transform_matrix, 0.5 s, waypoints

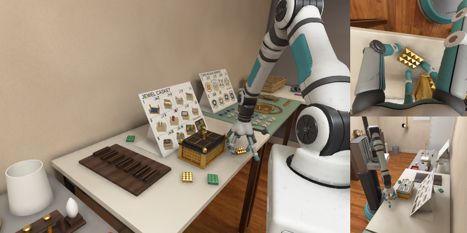R 275 -430 17, 0 0 -100, 89 46 0, 67, tips 0 -42 147, 113 -37 129, 24 34 147, -25 34 146, -111 -36 131. Base. Camera 221 559 518, 35 -87 -35, -92 -38 5
matrix: -0.460 0.888 0.002 0.275 0.888 0.460 0.001 -0.430 0.000 0.002 -1.000 0.017; gripper: 0.067; thumb: 0.000 -0.042 0.147; index: 0.113 -0.037 0.129; middle: 0.024 0.034 0.147; ring: -0.025 0.034 0.146; little: -0.111 -0.036 0.131
base: 0.000 0.000 0.000

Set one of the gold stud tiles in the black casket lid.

matrix: -0.460 0.888 0.003 0.274 0.888 0.460 -0.002 -0.430 -0.003 0.001 -1.000 0.015; gripper: 0.052; thumb: 0.000 -0.032 0.147; middle: 0.019 0.027 0.147; ring: -0.019 0.027 0.146; little: -0.114 -0.037 0.128
